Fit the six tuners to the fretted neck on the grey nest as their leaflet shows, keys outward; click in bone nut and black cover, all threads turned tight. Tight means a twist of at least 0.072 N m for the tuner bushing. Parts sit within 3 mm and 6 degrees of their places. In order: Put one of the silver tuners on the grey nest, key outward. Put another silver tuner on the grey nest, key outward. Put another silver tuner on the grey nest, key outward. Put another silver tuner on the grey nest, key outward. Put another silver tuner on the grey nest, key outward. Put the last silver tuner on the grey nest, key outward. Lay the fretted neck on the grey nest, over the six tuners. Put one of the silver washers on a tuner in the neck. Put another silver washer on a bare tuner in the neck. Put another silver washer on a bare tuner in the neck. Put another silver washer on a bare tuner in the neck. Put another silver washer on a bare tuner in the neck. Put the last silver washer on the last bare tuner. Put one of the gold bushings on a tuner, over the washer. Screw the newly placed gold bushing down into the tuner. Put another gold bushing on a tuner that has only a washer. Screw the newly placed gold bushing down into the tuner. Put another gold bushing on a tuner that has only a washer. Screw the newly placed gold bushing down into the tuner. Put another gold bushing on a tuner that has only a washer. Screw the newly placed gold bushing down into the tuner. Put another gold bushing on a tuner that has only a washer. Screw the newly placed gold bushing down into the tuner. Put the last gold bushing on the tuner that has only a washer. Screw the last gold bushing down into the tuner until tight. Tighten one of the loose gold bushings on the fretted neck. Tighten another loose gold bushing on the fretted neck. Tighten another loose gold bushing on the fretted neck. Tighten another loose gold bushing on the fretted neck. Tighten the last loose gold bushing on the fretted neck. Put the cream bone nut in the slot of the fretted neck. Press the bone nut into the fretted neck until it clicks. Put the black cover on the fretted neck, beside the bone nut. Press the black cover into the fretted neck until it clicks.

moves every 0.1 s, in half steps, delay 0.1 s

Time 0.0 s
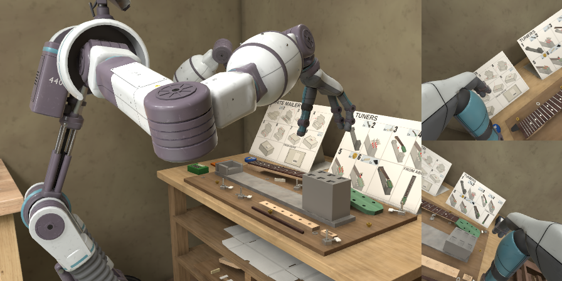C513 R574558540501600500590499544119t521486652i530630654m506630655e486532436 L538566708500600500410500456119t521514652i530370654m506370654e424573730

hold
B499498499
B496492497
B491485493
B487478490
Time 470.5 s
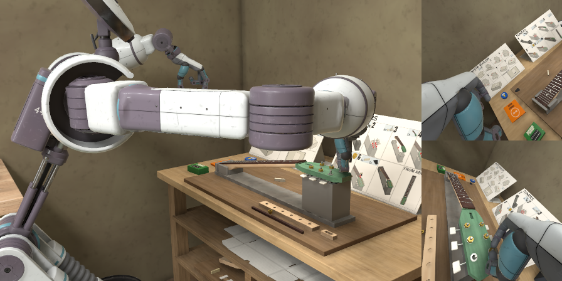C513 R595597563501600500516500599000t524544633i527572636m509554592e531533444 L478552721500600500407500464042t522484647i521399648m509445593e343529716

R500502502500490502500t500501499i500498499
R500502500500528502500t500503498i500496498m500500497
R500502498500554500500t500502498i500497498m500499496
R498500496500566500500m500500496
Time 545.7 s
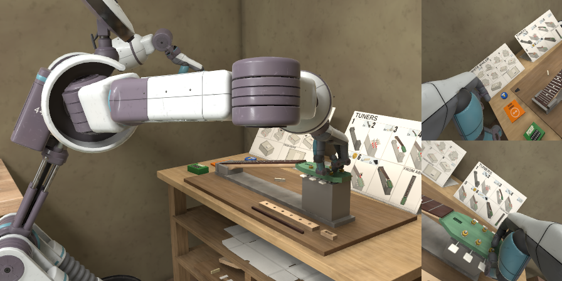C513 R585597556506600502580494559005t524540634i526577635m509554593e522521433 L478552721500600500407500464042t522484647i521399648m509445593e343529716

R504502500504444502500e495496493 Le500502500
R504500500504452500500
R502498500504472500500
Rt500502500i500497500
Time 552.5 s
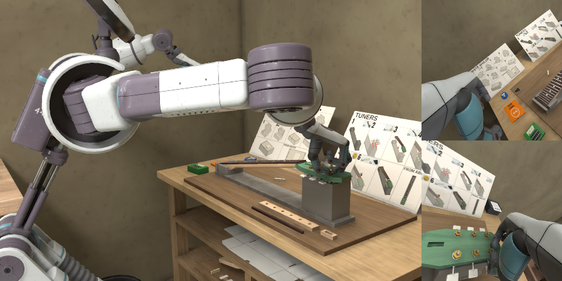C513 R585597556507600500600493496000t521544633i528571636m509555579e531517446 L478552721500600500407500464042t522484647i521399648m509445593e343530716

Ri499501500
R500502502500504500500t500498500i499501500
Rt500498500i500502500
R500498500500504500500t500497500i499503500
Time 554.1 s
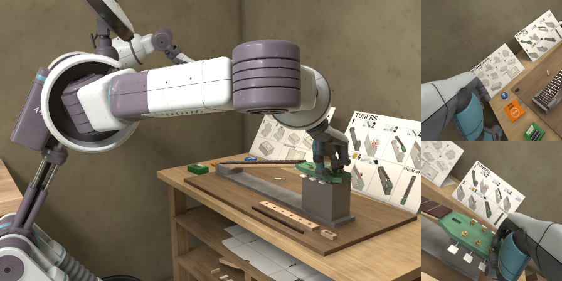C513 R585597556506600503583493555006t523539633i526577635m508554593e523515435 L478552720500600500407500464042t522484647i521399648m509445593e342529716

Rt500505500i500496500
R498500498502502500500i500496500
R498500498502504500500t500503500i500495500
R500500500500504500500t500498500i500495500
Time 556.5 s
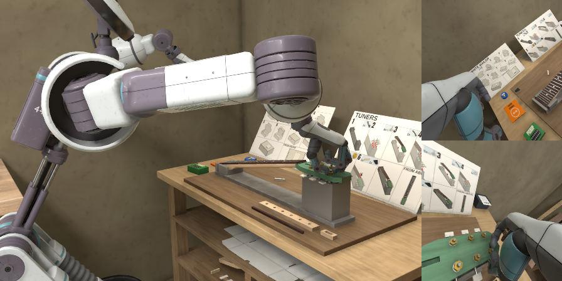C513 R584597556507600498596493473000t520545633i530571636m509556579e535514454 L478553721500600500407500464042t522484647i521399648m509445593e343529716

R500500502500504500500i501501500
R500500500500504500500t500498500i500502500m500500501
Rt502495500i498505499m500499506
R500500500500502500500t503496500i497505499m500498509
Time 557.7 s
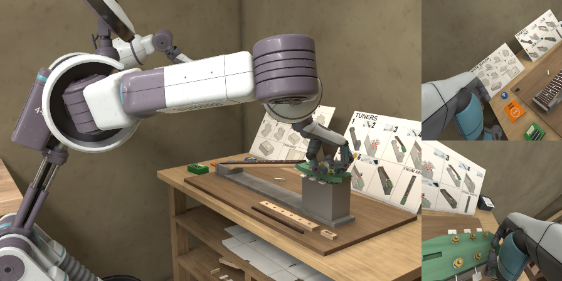C513 R585597556507600498599493487006t524539633i527577636m509555593e533514451 L478553721500600499407500464042t522484647i521399648m509445593e343529716

R502498498504416500500
R502502500504418502500e457508438
R504500502504436500500
R502500502504466500500
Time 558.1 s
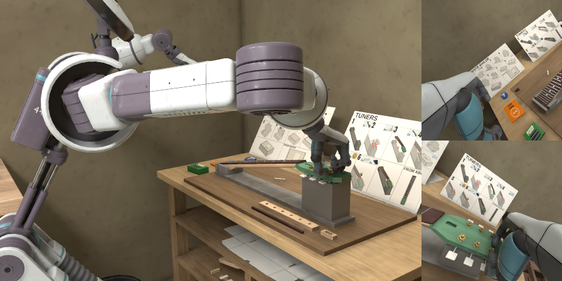C513 R585597556506600501589494545006t524539633i527577635m509555593e524515436 L478552720500600500407500464042t522484647i521399648m509445593e342529716

Rt500503500i500497500
R500502500502500500500t500505500i500495500
R500500500502504500500i500495500
R500500500t500504500i500495500
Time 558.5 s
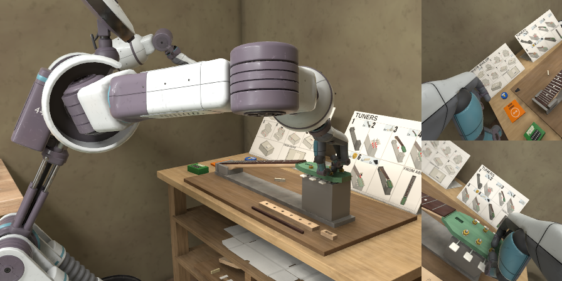C513 R585597556506600504581493558002t524542633i527574635m509555593e522516434 L478552721500600500407500464042t522484647i521399648m509445593e343529716

R500500500500504500500t500498500i501495500
Rt500501499i500498499
R500502500500504500500t501503498i501497497m500500498
Rt501506498i501495497m500500496
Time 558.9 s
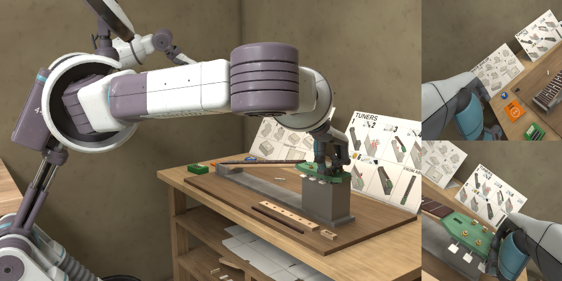C513 R585597556506600504583493555000t524543633i527571636m509555593e523516434 L478552721500600500407500464042t522484647i521399648m509445593e343529716

R498500500500508500500i501494497
R498500500500520500500t501506498i501493497m500500496
R498500500500530500500
R498500500500536500500t502507497i502492496m500500497e514494519
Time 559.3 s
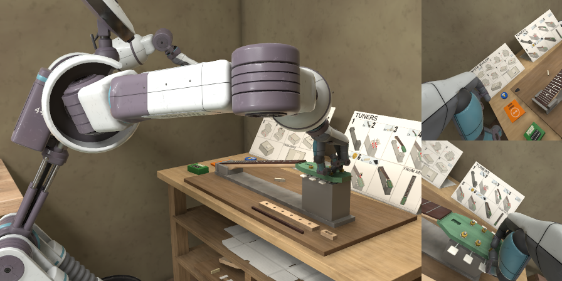C513 R585597556506600504587493549000t523544633i527571636m509555588e523516435 L478552721500600500407500464042t522484647i521399648m509445593e343529716

R498500500498536500500
R498500500498536498500t502508496i501491495
R498502500498538498500
R498502500500538500500t503509496i501489495m500500499e521490534
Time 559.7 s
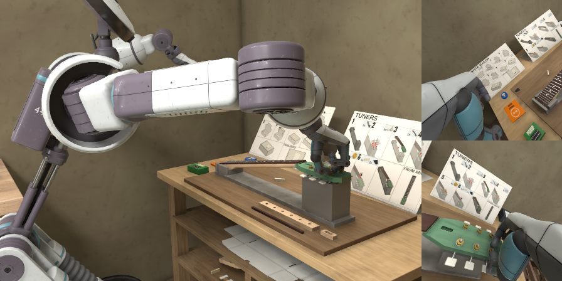C513 R585597556507600502597493525000t522544633i527572636m509555585e526516440 L478552721500600500407500464042t522484647i521399648m509445593e343529716

R498502500498538500500
R498502500498540500500t505511495i502489494m500500498
R498502502498542500500
R498502502498542500500e526490549
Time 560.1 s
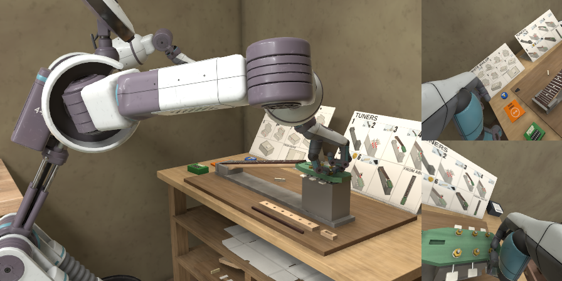C513 R585597556507600501600493497000t521543634i527571636m509555584e531515447 L478552721500600500407500464042t522484647i521399648m509445593e343529716

R498502504498536500500t505513494i502488494m500500498
R498502504498520500500
R498502504498508500500t503507497i501493497m500500499
R500502502498504500500t501500500i500499500m500500501
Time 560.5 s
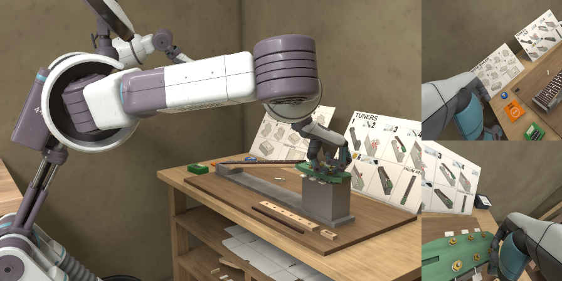C513 R584597556507600499596493473000t521544633i527570636m509555582e535514454 L478553721500600500407500464042t522484647i521399648m509445593e343529716

Rt501499500i500501500
R500502504500502502500t501498500
R500500502500504502500i500502500
Rt500498500
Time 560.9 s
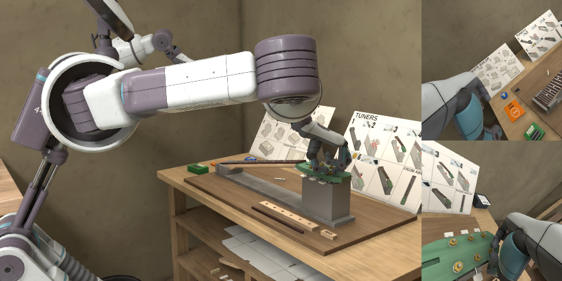C513 R584597556507600498596493471000t521543634i527571636m509555583e535514455 L478552721500600500407500464042t522484647i521399648m509445593e343529716

R500500500498502500500t500496500i499505500
Rt501497500m500499504
Rt502499500m500500507
Rt502500500m500500507
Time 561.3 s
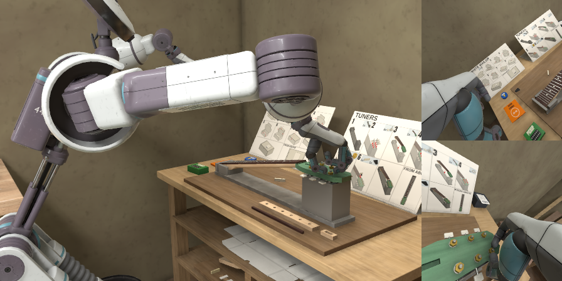C513 R584597556507600497595493470005t522539633i526576636m509554584e536513456 L478552721500600500407500464042t522484647i521399648m509445593e343529716

Rm500500505
R500498500502486500500m500500503
R502498500502454500500e473502445
R504500498500426500500m500500501
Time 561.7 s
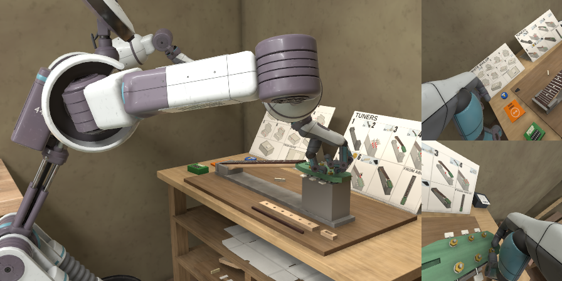C513 R584597556506600498596493473006t523539633i526577636m509554592e535514455 L478553721500600500407500464042t522484647i521399648m509445593e343529716

R502500496502416500500e452514415
R502498498504416500500
R502498500504420500500e456510434
R502502500504432500500
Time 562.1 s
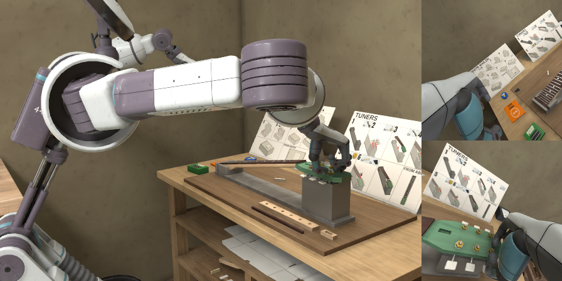C513 R585596556507600501595493529006t523539633i526577636m509554592e527515440 L478552720500600500407500464042t522484647i521399648m509445593e342529716

R504500500504460500500
Rt501503500i501497500
Rt501505500i501495500
R498502500502502500500i500495500
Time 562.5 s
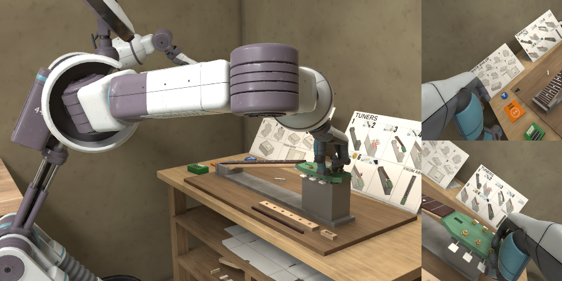C513 R585597556506600504582493557005t524540633i527576636m509554592e522516434 L478552721500600500407500464042t522484647i521399648m509445593e343529716

R498500500500504500500t500504500i500495500
R500500500500504500500t500498500i501495500
Rt500502498i501496498
R500502500500504500500t501509495i502492494m500500497
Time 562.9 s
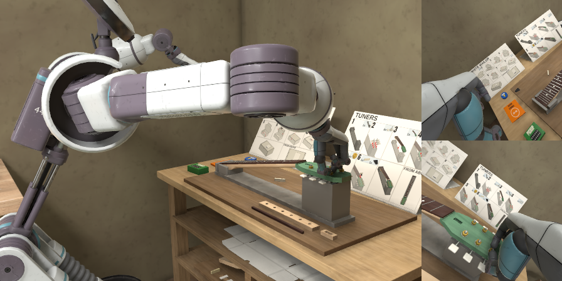C513 R585597556506600504583493556000t524543634i527571636m509554592e522517434 L478552721500600500407500464042t522484647i521399648m509445593e343529716

Rt502515492i503487491m500499496
R498500500500508500500i503486491m500500496
R498500502500520500500t502516492i502484491m500500496e509496513
R496500504500532500500m500500496
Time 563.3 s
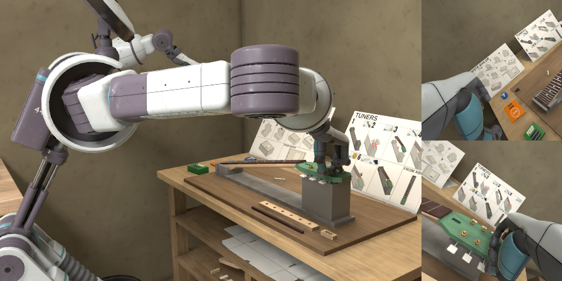C513 R585597556506600504585493552000t526544633i531570636m509554589e523517434 L478552721500600500407500464042t522484647i521399648m509445593e343529716

R498500502498536500500m500500496
R498500500498538500500m500500496e519492530
R498500500500538500500
R498500500500538500500m500500496
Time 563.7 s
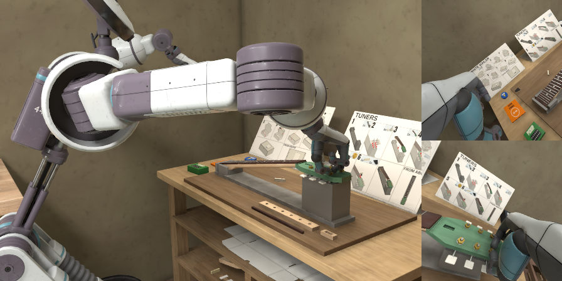C513 R585597556507600503595493530000t522544633i527571636m509554583e526516439 L478553721500600500407500464042t522484647i521399648m509445593e342529716

R498500500498540500500
R498500500498540500500e524490540
R498500500498540500500m500502499
R498500502498538500500
